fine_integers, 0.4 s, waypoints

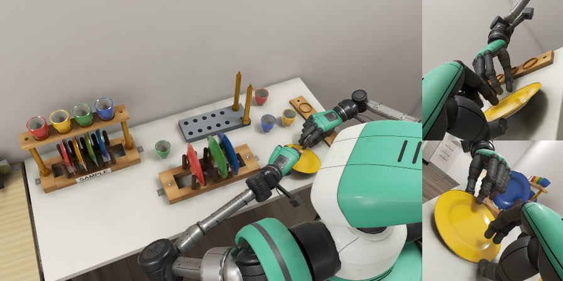R 451 -194 868, -4 55 -83, -8 83 55, 30, tips 15 24 124, 23 69 126, 6 69 125, -10 40 66, -21 39 59. L 393 -103 891, 28 -52 -80, -41 69 -60, 12, tips 15 -25 124, 16 -61 125, 6 -44 74, -10 -40 66, -21 -39 60. Base. Camera -158 435 1946, 55 -25 -80, -39 -92 2
45051,-19353,86835,1360,-29900,-9035,2972,1498,2443,12393,2344,6923,12561,632,6907,12516,-970,4008,6581,-2133,3907,5941,39251,-10282,89127,-7422,27536,-9175,1231,1512,-2493,12441,1562,-6062,12547,610,-4386,7444,-985,-4025,6583,-2145,-3874,5976,0,0,0

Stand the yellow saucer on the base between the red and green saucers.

45109,-19470,86819,1329,-29645,-9650,2946,1529,2451,12391,2341,6903,12542,629,6922,12597,-955,4020,6492,-2151,3938,5937,39425,-10543,90159,-7421,27538,-9171,822,1571,-2670,12406,1684,-5258,12558,604,-4386,7453,-992,-3937,6486,-2126,-3871,5980,3,-19,0
